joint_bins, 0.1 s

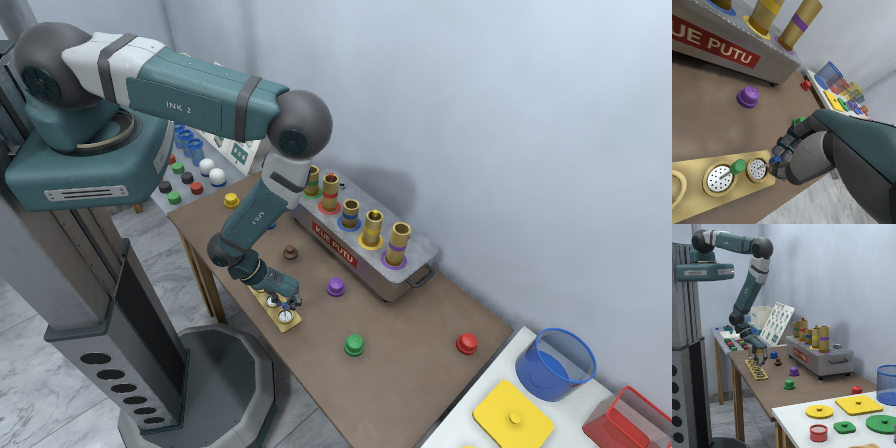R joints 18 92 121 -70 0, 338 -75 81, -1 0 -100, 95 -31 -1, 9, tips 15 34 125, 24 58 126, 7 59 126. Torso joints 931. Camera 330 -589 900, 17 68 -72, 98 -18 6

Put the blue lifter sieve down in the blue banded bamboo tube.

128 128 128 128 128 0 128 129 128 128 126 128 128 127 128 128
